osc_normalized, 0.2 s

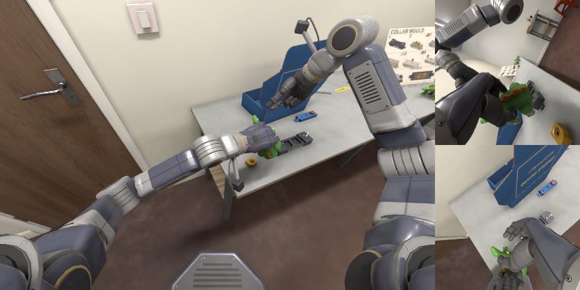R 552 -179 1027, -13 67 -73, 71 -46 -54, 42, tips 15 18 124, 24 75 125, 6 75 125, -10 41 64, -22 40 57. L 466 -162 934, 60 -38 -71, -4 87 -50, 23, tips 15 -20 124, 15 -72 125, 6 -46 62, -10 -43 56, -22 -42 51. Base. Head 0 49. Camera 112 -1 1327, 66 0 -75, 0 -100 0

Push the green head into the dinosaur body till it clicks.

[0.000, 0.000, 0.000, 0.000, 0.000, 0.000, 0.12, 0.000, 0.000, 0.000, 0.000, 0.000, 0.000, 0.000, 0.000, 0.000, 0.000, 0.001, 0.008, 0.006, 0.000, 0.010, 0.000, 0.000, 0.000, 0.000, 0.000, 0.000, 0.82, 0.000, 0.000, 0.000, 0.000, 0.000, 0.000, 0.000, 0.000, 0.000, 0.000, 0.000, 0.000, 0.000, 0.000, 0.000, 0.000, 0.000, 0.000, 0.000, 0.000]
